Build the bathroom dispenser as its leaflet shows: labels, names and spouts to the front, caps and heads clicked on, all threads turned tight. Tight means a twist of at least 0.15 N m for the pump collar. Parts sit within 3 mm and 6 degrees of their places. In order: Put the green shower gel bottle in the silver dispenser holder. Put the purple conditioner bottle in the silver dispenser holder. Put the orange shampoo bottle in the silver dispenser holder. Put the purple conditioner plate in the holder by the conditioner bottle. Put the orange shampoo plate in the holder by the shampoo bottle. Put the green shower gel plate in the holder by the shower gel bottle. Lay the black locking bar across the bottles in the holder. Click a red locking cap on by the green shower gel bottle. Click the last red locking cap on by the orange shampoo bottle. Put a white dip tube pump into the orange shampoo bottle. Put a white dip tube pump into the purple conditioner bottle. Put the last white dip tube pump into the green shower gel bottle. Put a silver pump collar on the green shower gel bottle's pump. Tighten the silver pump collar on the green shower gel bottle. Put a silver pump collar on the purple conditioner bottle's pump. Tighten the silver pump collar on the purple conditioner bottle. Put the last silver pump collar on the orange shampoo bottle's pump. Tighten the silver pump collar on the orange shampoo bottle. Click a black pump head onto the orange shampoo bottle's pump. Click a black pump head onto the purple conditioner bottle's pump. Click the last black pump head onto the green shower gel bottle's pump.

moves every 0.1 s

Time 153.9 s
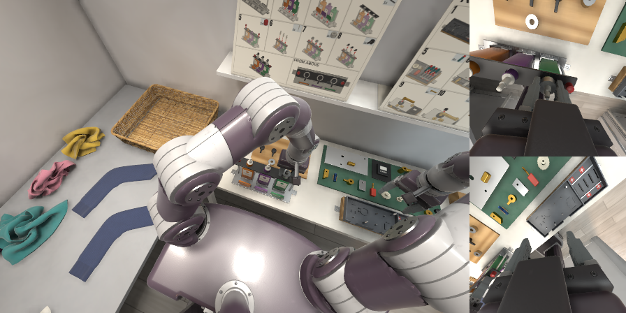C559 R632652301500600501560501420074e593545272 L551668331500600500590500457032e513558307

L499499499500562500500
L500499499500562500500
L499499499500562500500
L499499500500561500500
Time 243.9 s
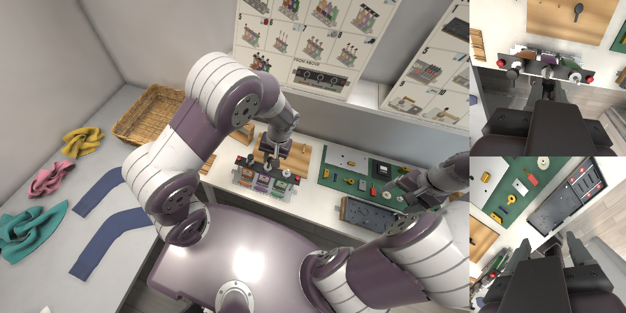C559 R632651301500600501560501420074e594544273 L533653337500600500594500465023e497546305

hold
hold
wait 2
L499505500500501500500
L499511500
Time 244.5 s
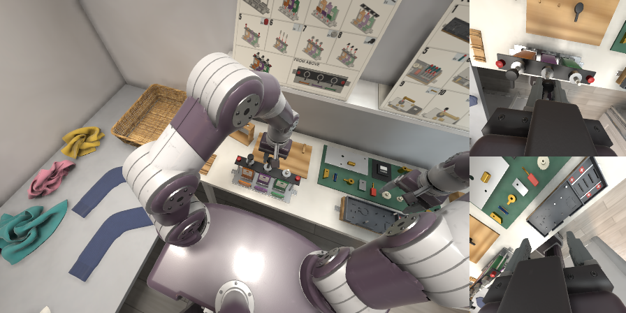C559 R632651301500600501560501420074e594544273 L533654338500600500593500464023e497546305

L499512500
L499509499500500500500
L499505499
hold
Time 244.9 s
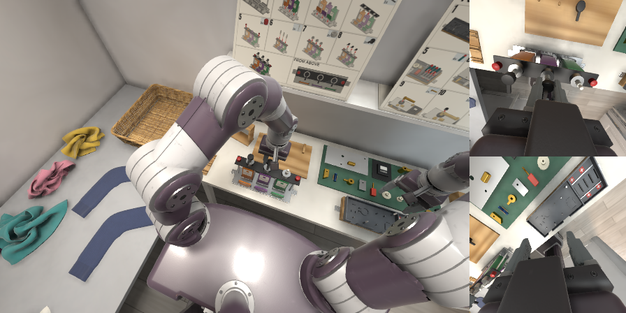C559 R632651301500600501560501420074e594544273 L533657338500600500593500464023e499548307

L498501499
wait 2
L498504499
L498507499
L498509499
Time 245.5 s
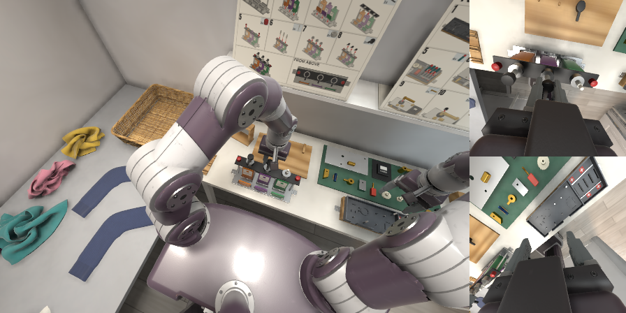C559 R632651301500600501560501420074e594544273 L533658338500600500593500464023e499549308

L498510499
hold
L498506499
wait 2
L498502499
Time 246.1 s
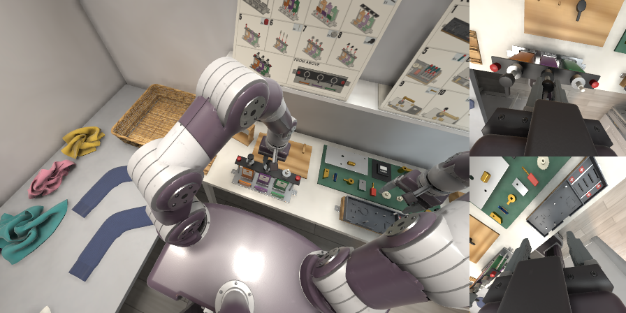C559 R632651301500600501560501420074e594544273 L533659338500600500593500464023e500549308

L498498499
hold
L499498499
hold
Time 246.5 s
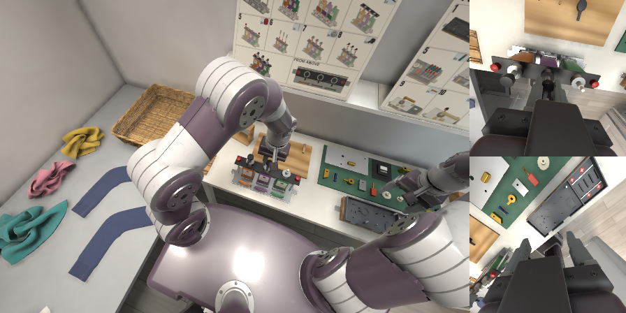C559 R632651301500600501560501420074e594544272 L533659338500600500593500464023e500549307

hold
L499498499500500500513
hold
hold
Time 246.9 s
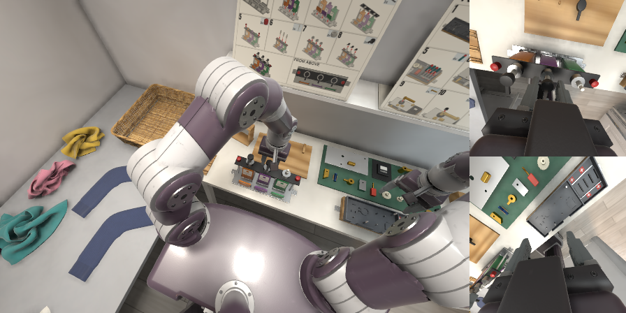C559 R632651301500600501560501420074e594544273 L533659338500600500593500464036e500549307

hold
L498500500
hold
hold
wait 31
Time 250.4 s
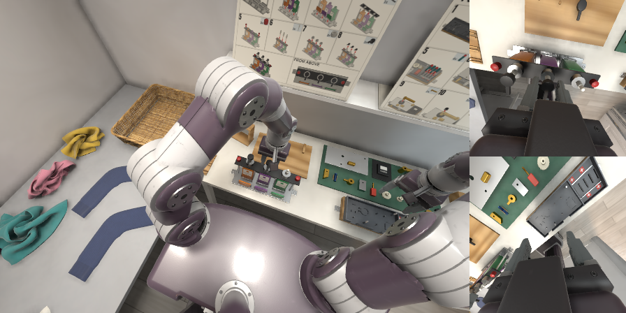C559 R632651301500600501560501420074e594544273 L533659338500600500593500464036e500549307

L499491499
L500482500
L503475504
L507477510500500500504
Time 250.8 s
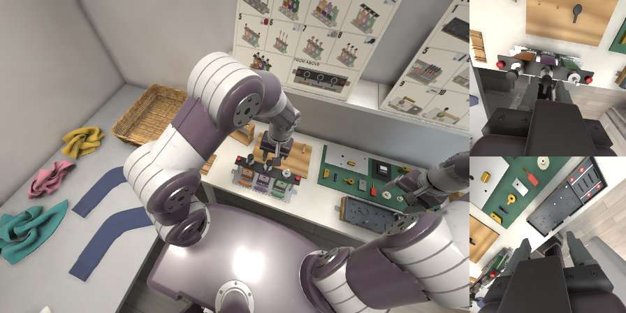C559 R632651301500600501560501420074e594544273 L534651339500600500593500464036e498546306

L515498519
L522523526500499500500
L525537529
L526540530500499500500
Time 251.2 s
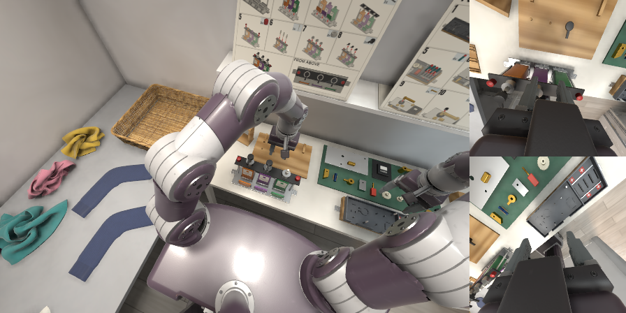C559 R632652301500600501560501420074e594544272 L543660350499600499594501465040e505554314

L525540530
L524539529501499499500
L524539529
L525539529
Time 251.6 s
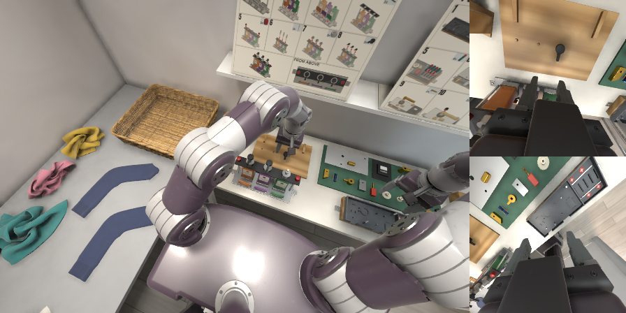C559 R632651301500600501560501420074e594544272 L554676362499600499594501466040e516572325

L523537528
L521534525501499499500
L515526518
L510517512
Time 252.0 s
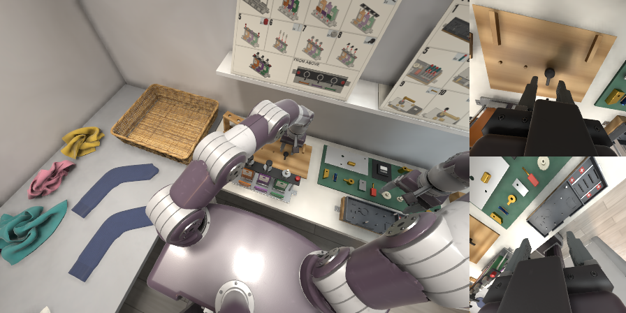C559 R632652301500600501560501420074e593544272 L562689371498600498594501467040e521592331

L505508506
hold
hold
hold
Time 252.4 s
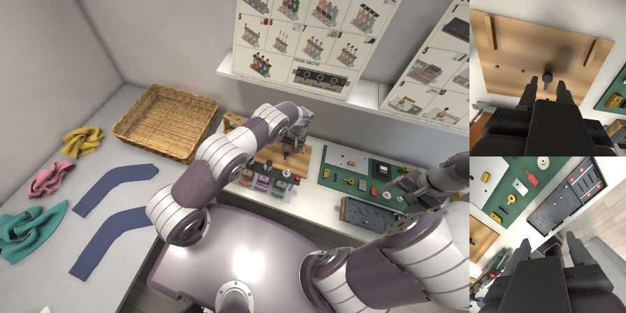C559 R632651301500600501560501420074e593544272 L563690373499600499594500467040e522595332

hold
L499506499
L499512499501500499500
L499516499
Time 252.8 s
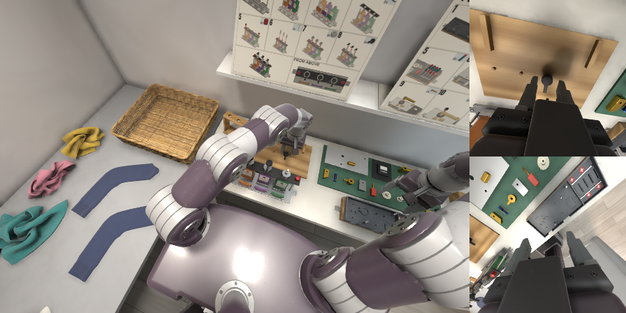C559 R632651301500600501560501420074e593544272 L563694373500600500594500467040e522597332

L498517499
L498514499
L499510500
L499505500
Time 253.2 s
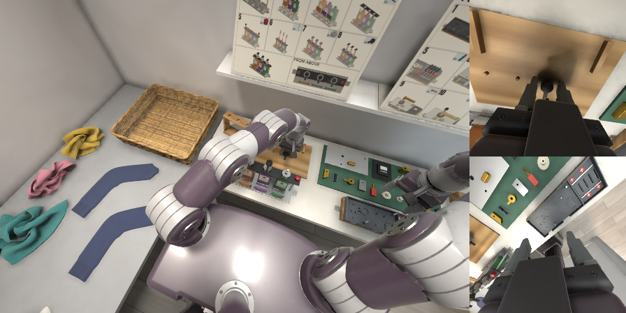C559 R632651301500600501560501420074e593544272 L563699373500600500594500467040e523602333

hold
hold
L499498499500500500472
hold
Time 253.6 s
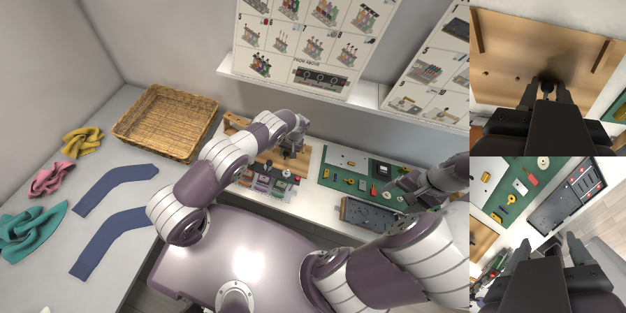C559 R632651301500600501560501420074e593544272 L563700372500600500594500467024e523602333

hold
hold
L499499500
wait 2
L499492499
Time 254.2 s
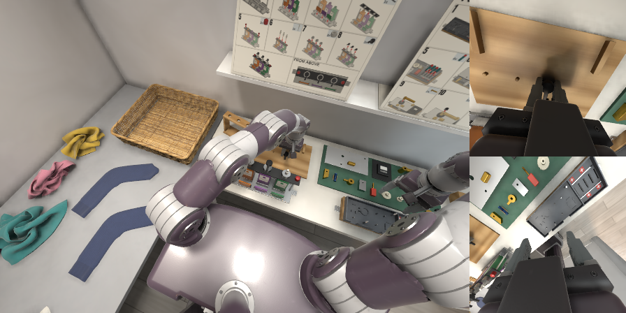C559 R632651301500600501560501420074e593544272 L563700373500600500594500467023e523602333

L498483498
L496473491
L493466483
L490460477
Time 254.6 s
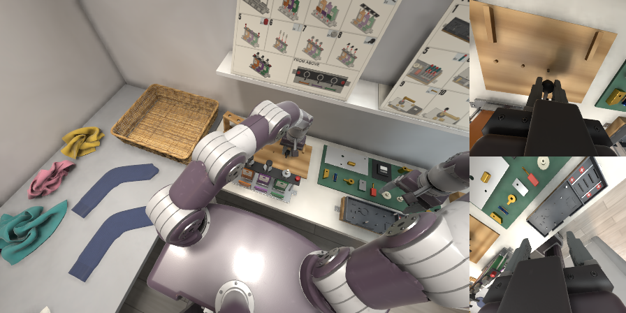C559 R632652301500600501560501420074e593544272 L561688368501600501594500467023e522591330

L488457474
L488456473
L488456472
L488457471
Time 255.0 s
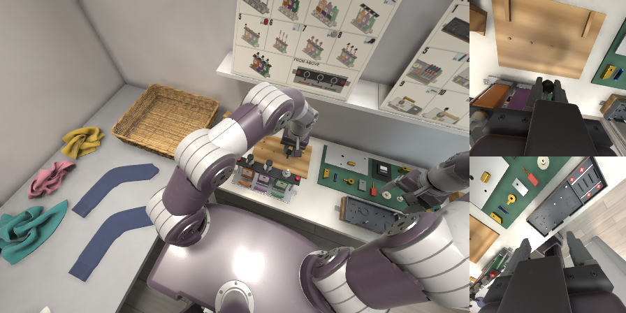C559 R632652301500600501560501420074e594544272 L557670357501600501594500467023e517571322

L488459469
L488464464
L488470460499501501500
L489477459499502501500
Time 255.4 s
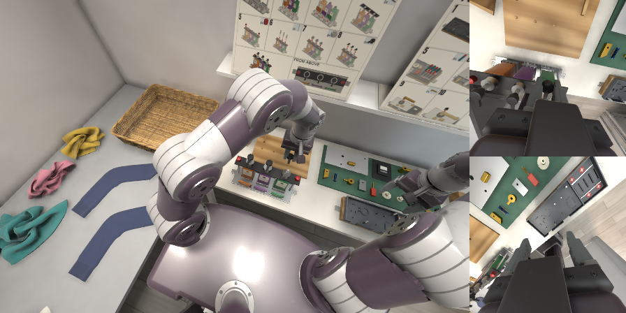C559 R632651301500600501560501420074e594544273 L553657342500600501594500466023e511556311

L490484462
L492490471
L494494480499501500500
L497497490
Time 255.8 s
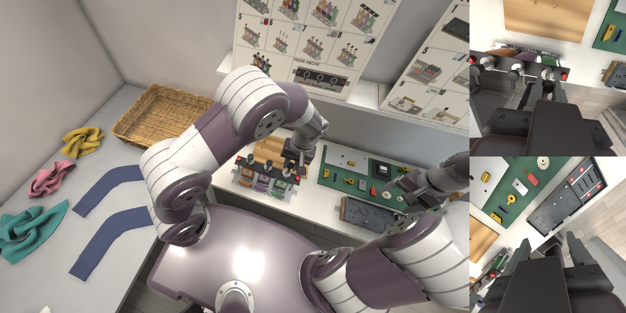C559 R632651301500600501560501420074e594544273 L550653332500600501593500464023e507550304

L498498496
hold
hold
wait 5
L499503499
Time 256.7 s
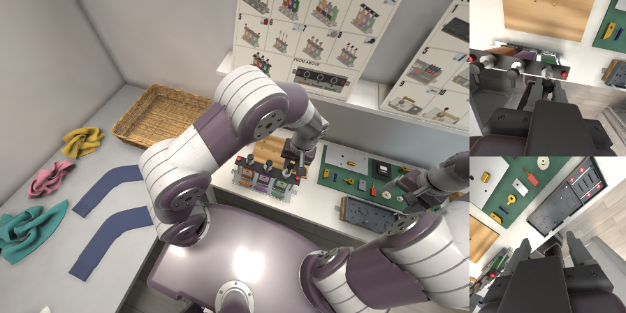C559 R632651301500600501560501420074e594544273 L550653331500600500593500464023e506550303

L499507499
L499510499500500501500
L499509499
L499507499
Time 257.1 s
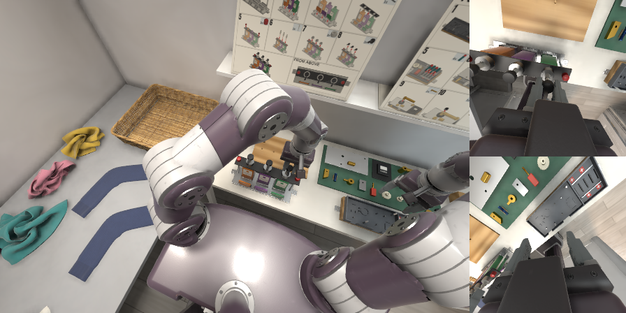C559 R632652301500600501560501420074e594544273 L550657331499600500593501464023e508552304

L498506499
hold
L498502499
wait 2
L499504499
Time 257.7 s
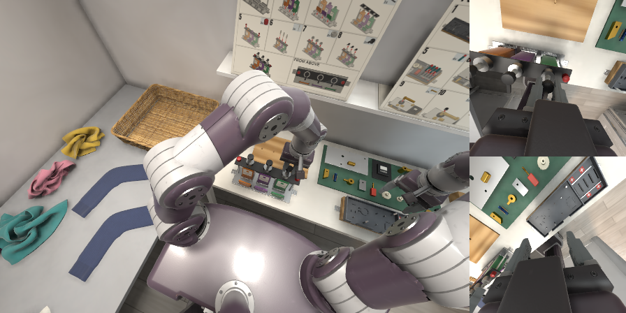C559 R632652301500600501560501420074e594544273 L551658331499600500593501464023e509553305

L498507499
L498510499
L498511499
hold
